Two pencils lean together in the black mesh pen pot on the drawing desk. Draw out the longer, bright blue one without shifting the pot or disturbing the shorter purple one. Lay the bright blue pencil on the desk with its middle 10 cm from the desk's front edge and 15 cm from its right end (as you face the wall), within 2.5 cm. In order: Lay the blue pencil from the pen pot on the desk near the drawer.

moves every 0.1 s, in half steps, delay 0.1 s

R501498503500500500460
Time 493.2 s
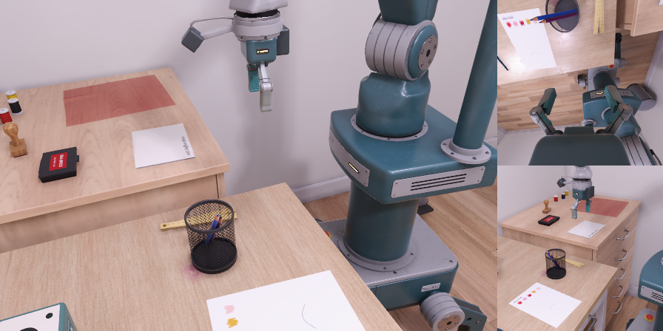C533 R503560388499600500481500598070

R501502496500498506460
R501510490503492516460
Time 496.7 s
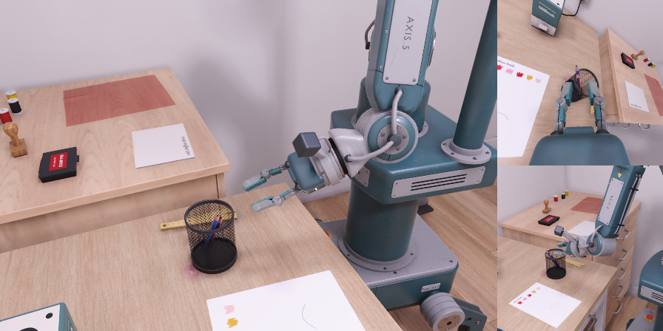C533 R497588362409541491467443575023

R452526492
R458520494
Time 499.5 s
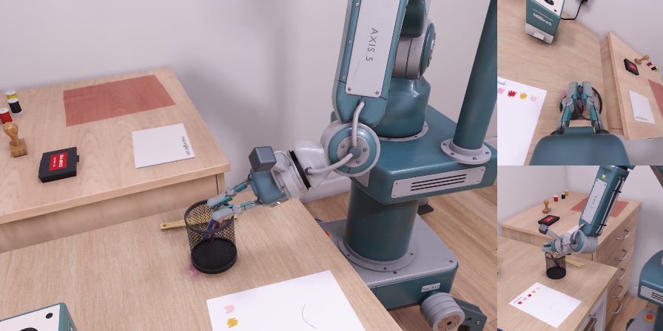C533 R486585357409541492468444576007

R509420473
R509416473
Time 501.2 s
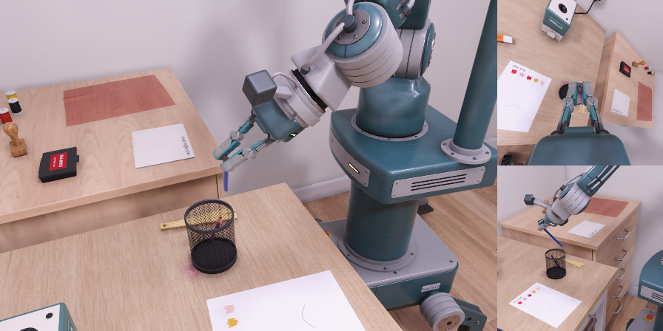C533 R492564353426567496445443561007

R513514517521492469500
R513520519521492469500
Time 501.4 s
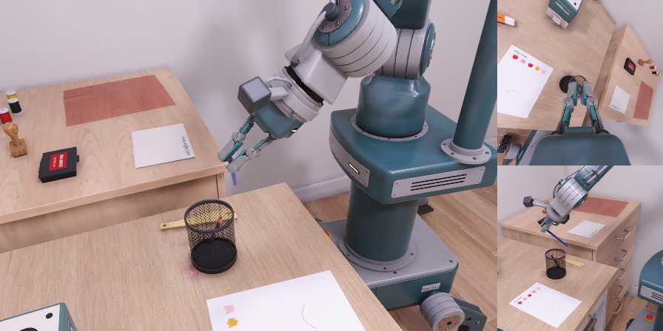C533 R493566354434575499437445554007

R515522520521490469500
R515526520523490468500
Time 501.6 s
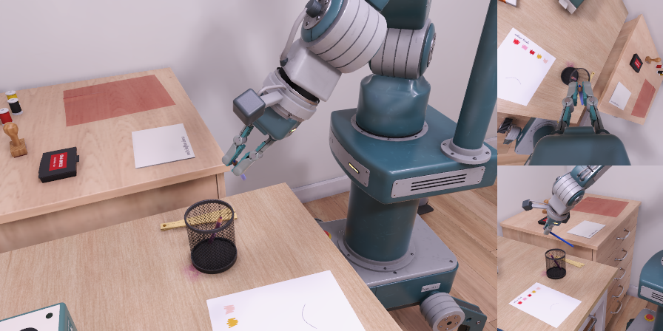C533 R495569356443582503429449548007

R513528519523492468500
R513530517521492469500
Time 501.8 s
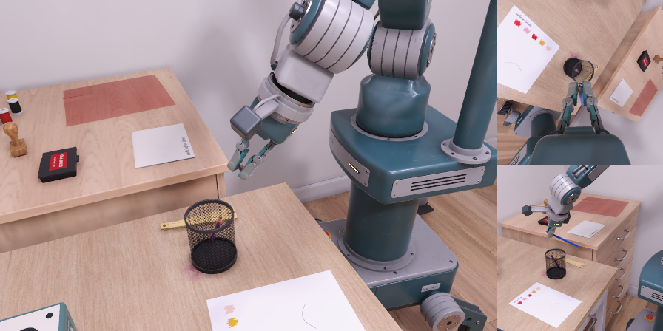C533 R496572358453588509421454541007

R515532518521490469500
R515534520521490469500
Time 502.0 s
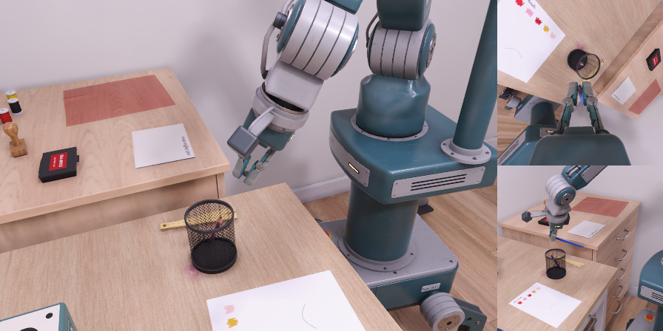C533 R497576360463592514415461535007

R513538517521492469500
R511540516521492469500
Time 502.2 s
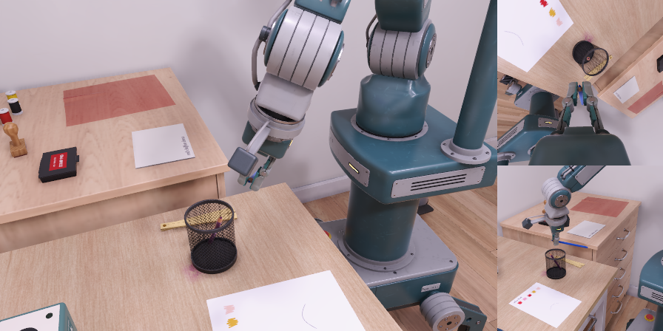C533 R499580361473594521410468530007

R511542516521492469500
R513548517521492469500
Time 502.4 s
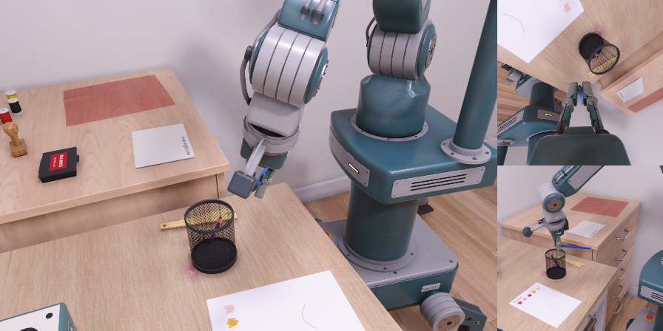C533 R500585363484595527406477525007

R513554517521490469500
R513564517520492473500
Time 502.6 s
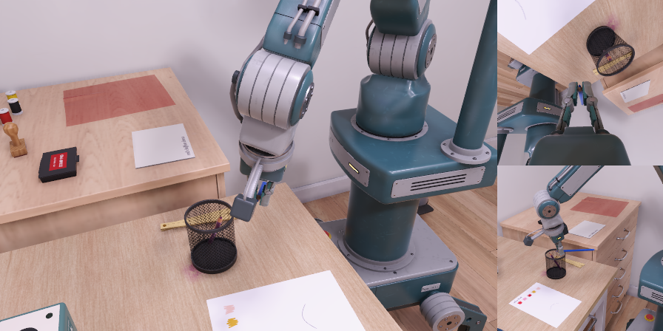C533 R501591364494594535403486520007

R513578519518494477500
R511592516512494483500
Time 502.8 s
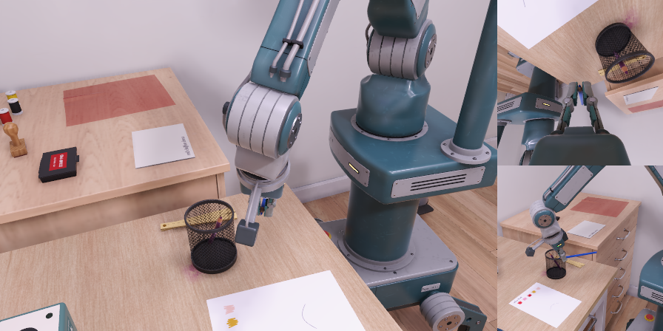C533 R502600366501591541402494517007

R510598514506496489500
R508586509
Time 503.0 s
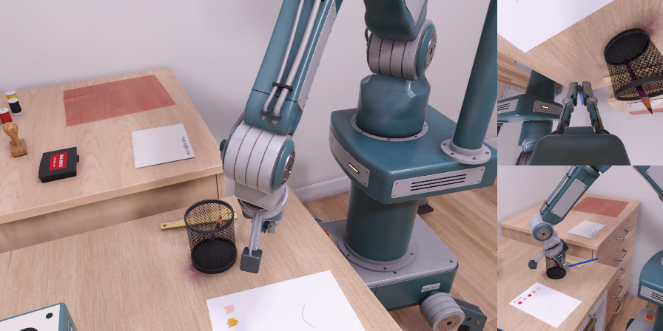C533 R503611367505590544401498515007

R504568506501500498500
R503546505
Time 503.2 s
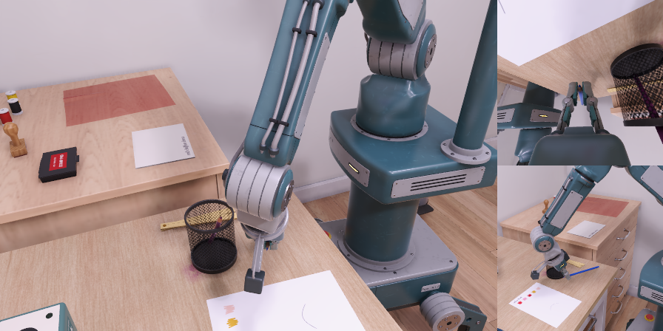C533 R504619368506590544401499515007

R501532503
R501520503
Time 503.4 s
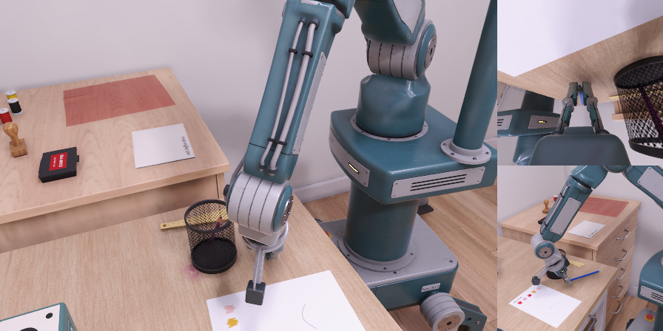C533 R504623368506590544401499515007

R501512503
R501504503
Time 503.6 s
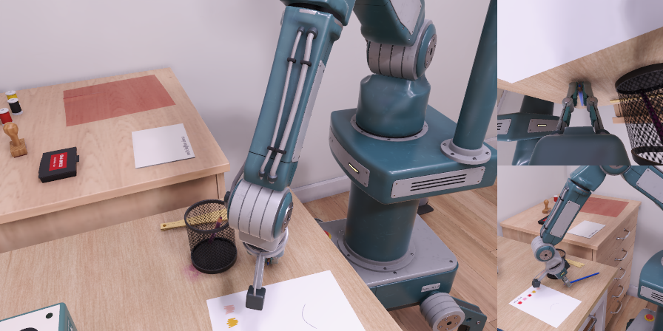C533 R504624368506590544401499515007

hold
hold
R501502503499500502525
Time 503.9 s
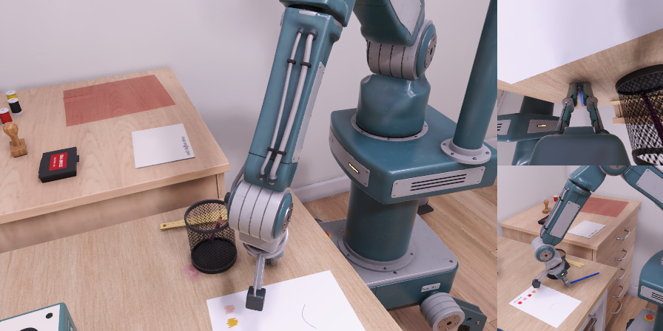C533 R504624368506590544401499515007

hold
hold
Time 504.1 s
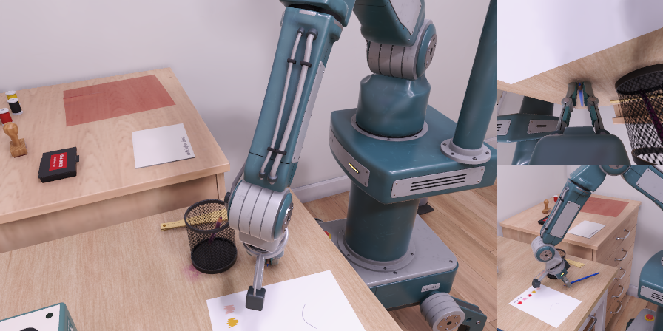C533 R503624368505590544401498515020

hold
hold
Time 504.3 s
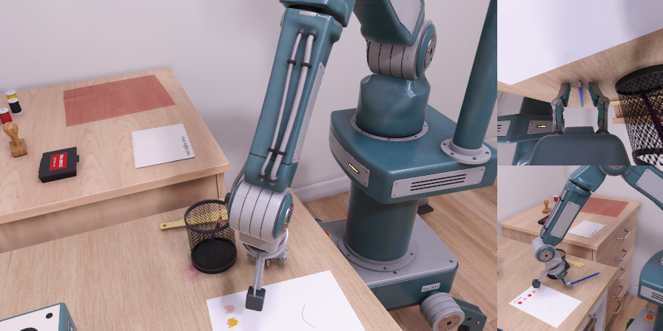C533 R504625368505590544401498515031

hold
R503490499
